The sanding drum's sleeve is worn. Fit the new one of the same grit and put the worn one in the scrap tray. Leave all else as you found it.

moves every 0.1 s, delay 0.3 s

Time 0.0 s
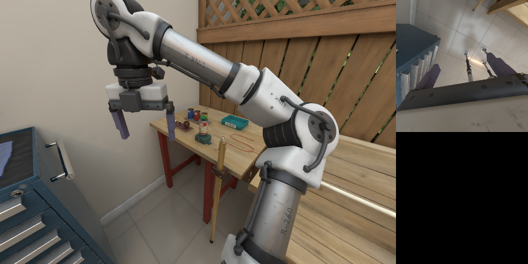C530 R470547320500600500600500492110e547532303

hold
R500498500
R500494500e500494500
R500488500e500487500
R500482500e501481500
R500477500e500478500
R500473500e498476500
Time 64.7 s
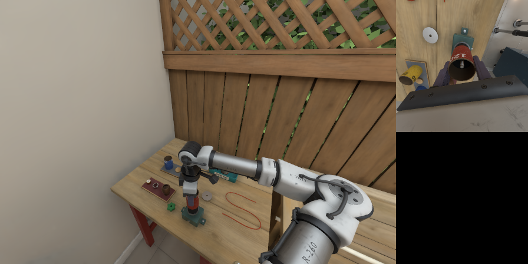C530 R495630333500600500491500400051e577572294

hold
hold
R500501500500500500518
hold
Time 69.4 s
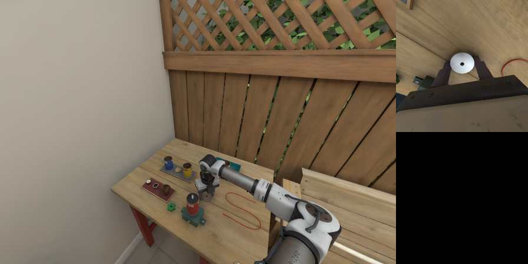C530 R513663358500600500594500534054e577598294

R500470501
R500456500
R500449500
R500446499e501476501
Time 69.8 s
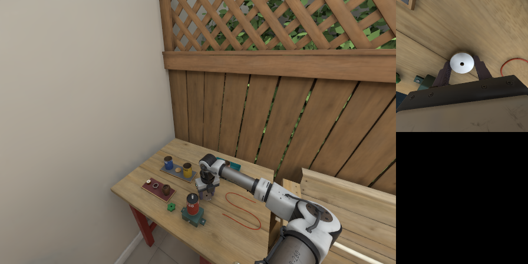C530 R513660358500600500594500534053e577596294

R499447498
R494451491
R487457483
R479470472
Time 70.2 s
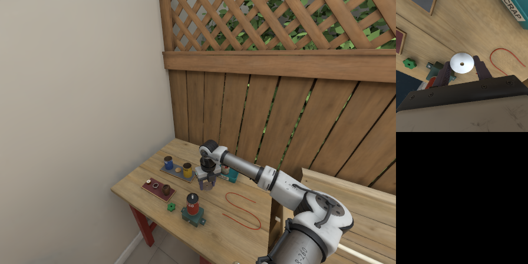C530 R513640358500600500594500534053e578586295

R474483464
R472494460
R473499461500500501500
R479502471
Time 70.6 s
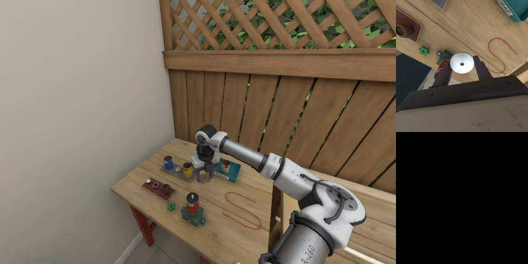C530 R508622351500600500594500534053e577576295

R487503482
R494502492
hold
hold
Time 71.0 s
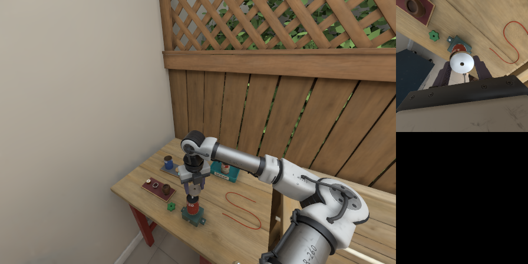C530 R497620335500600501594500534053e577575295

R500500500
R500501500
R500504500
R500507500
R500509500
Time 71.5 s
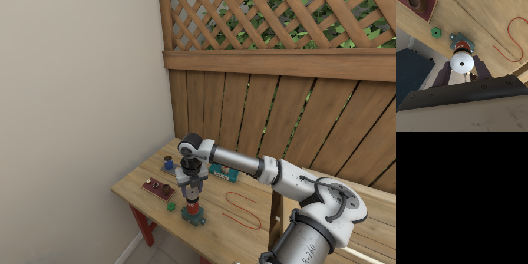C530 R496621333500600500594500534053e577575295

R500511500
R500513500
R500513500
R500509500
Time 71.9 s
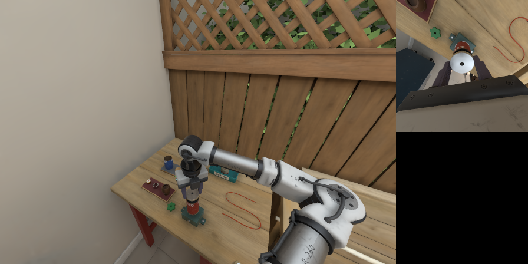C530 R496623333500600500594500534053e577576295

hold
hold
hold
R500501500500500500517
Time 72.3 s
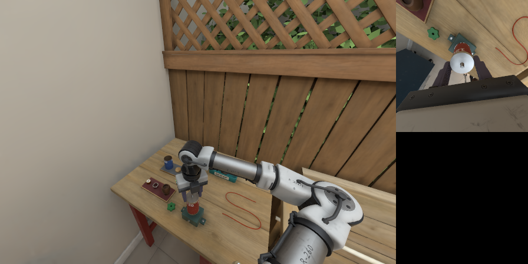C530 R496628333500600500594500534053e577578295

hold
hold
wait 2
R500500500
R500498500
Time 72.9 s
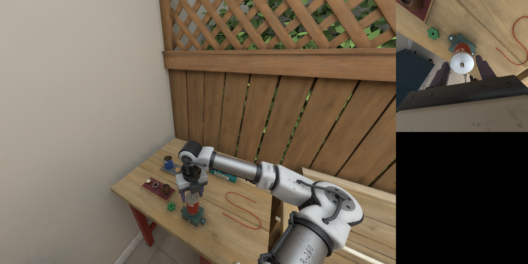C530 R496628333500600500594500534070e577578295

R500489500
R498479501
R491477503500498500500
R482484506500495500500
R471498509500491500500
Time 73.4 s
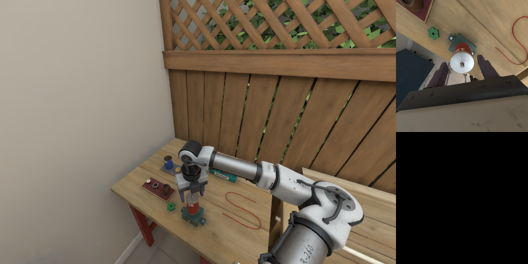C530 R496627333500600500594500534070e577577295

R463510512500489500500
R460519513500489500500
R462525512500490500500
R470532509500491500500
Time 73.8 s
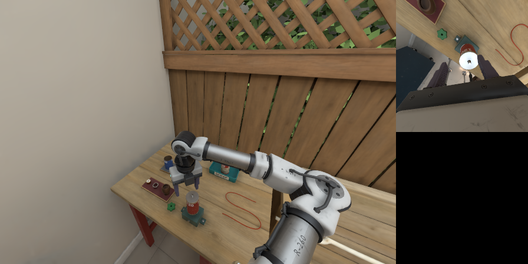C530 R489620336500600500591500540070e572574302

R477537507500493500500
R486540505
R492541503501498500500
R497536501
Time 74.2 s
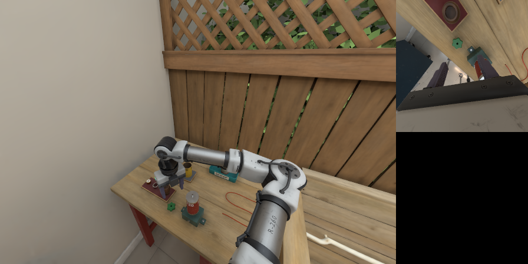C530 R474630340500600500584500554070e560578314

R499528500
R500516499
R501506500e501506499
Re501504499
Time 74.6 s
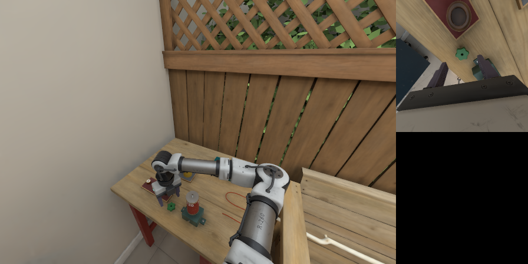C530 R469647342500600500582500557070e556585317

hold
R500501500500500500486
R500510500
R500519500
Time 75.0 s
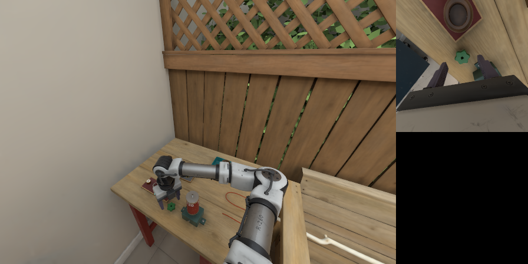C530 R469651342500600500582500557070e556588317

R500523500
R500521500
R500513500
hold
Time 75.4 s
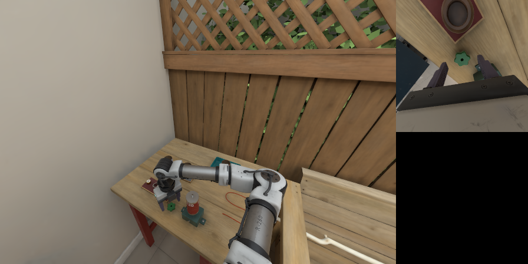C530 R469655342500600500582500557066e556590317

hold
hold
hold
hold
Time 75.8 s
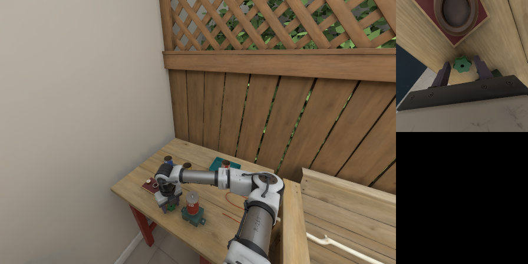C530 R469661342500600500582500557056e556593317

R500500500500500500468
hold
hold
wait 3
R500492500
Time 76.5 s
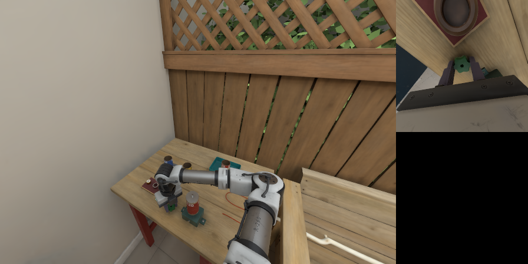C530 R469661342500600500582500557035e556593317

R500479500
R500465500
R500455499e502480500
R500449500
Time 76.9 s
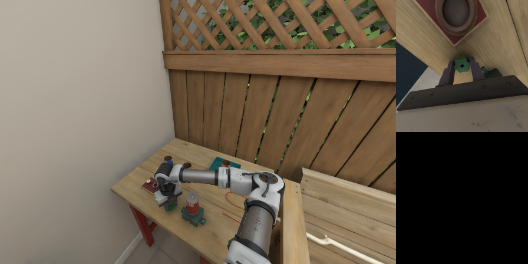C530 R469659342500600500582500557035e556592317

R501447500
R505449499499499500500
R512452496499498500500
R523461492500496500500
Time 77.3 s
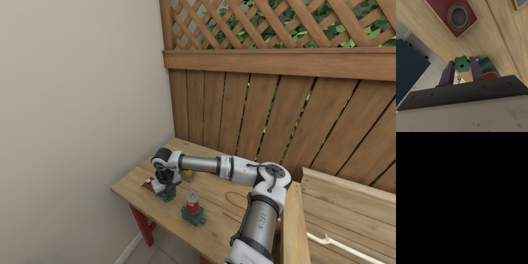C530 R469639342500600501582500557035e556583317

R536474488500494500500
R544487486500493500500
R546495486500493500500
R538501488499494500500
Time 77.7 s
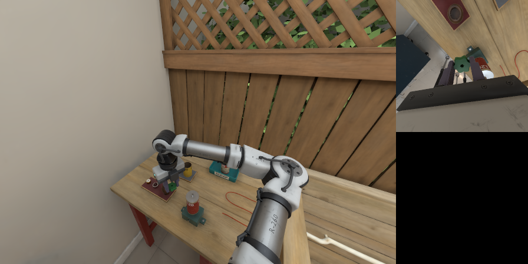C530 R475622340500600501580500560035e560573313

R526504492499496500500
R514504496
R505501498500499499500
R501500499
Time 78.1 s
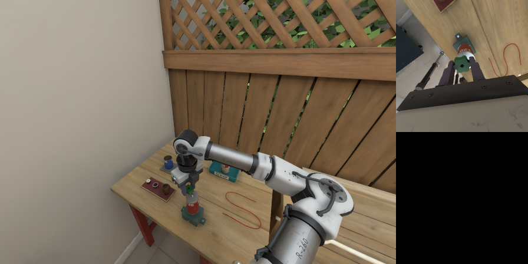C530 R493619334499600500574500568035e574575299

hold
hold
R499503501
R499505501
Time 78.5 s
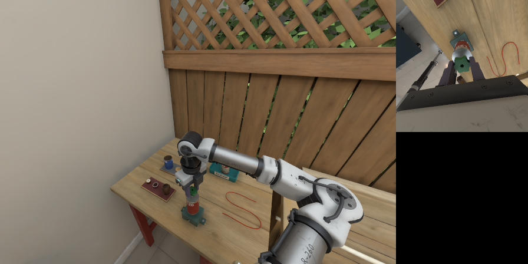C530 R496619333500600500573500569035e577576296

R499507501
R500507500
R500507500
R500506500
hold
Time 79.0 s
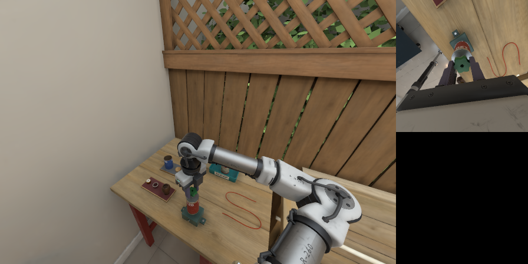C530 R496621333500600500573500569035e577577296

R499503501
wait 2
R499503501500517501500
R499503501500534501500
R499503501500547500500
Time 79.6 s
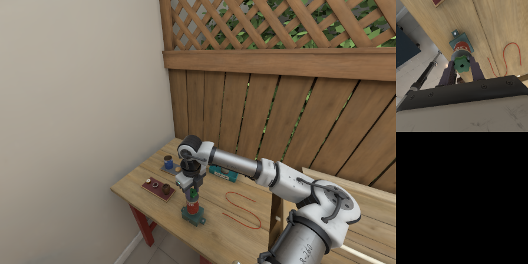C530 R496623333500600500573500569035e577578296

R499503501500554500500e501494499
R499503501500558501500
R499503501500559501500
R499503501500559500500
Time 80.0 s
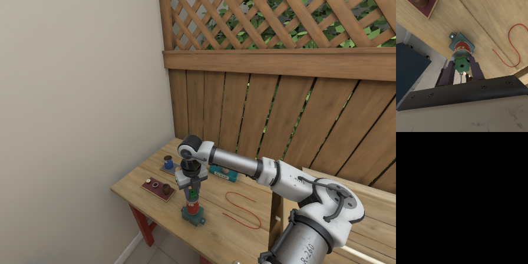C530 R496623333500600500590500543035e577575296

R499503501500559500500
R498503501501559501500
R498503501501559500500
R498503501500559500500
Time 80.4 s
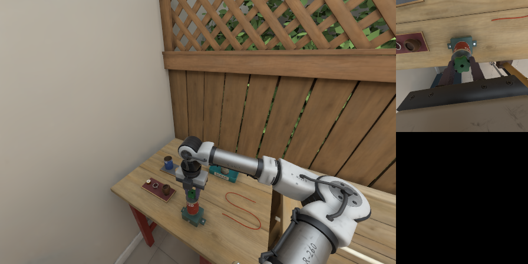C530 R496624333500600500588500453035e577572295

R498503501501559501500
R498503501501559500500
R498503502500559500500
R498503502501559500500
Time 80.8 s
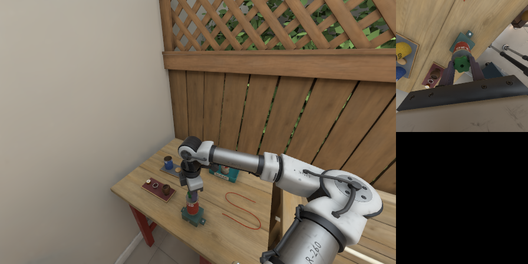C530 R496624333500600500524500403035e576566293

R498502502501559500500
R498502502500559500500e499496500
R498502502500559500500
R498502502501559500500e499500501
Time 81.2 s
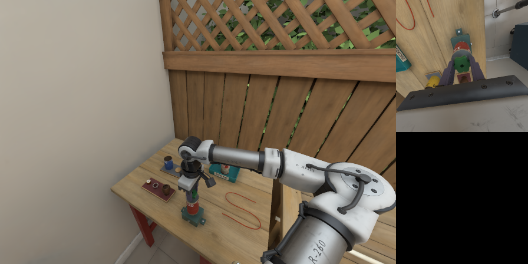C530 R496624333500600500443500418035e575558291

R498502502501559500500e500504502
R499502503500559500500
R499503503500559500500e500502502
R499503503500559500500e500502502
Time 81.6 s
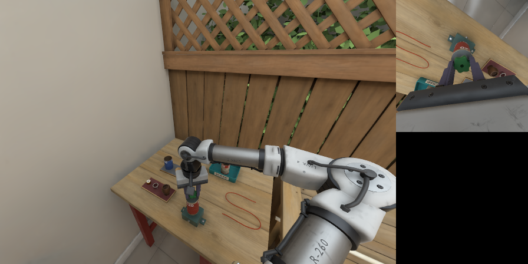C530 R496624333500600500401500488035e575556291

R499502502500558500500e500498500
R499502502500552500500e500504502
R499502502500543500500
R499502502500526500500
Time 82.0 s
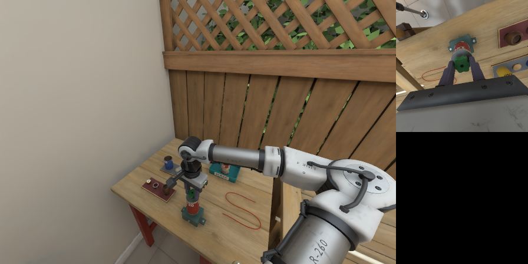C530 R496624333500600500425500566035e575556291

Re500500501
hold
R500502502500501500500
hold
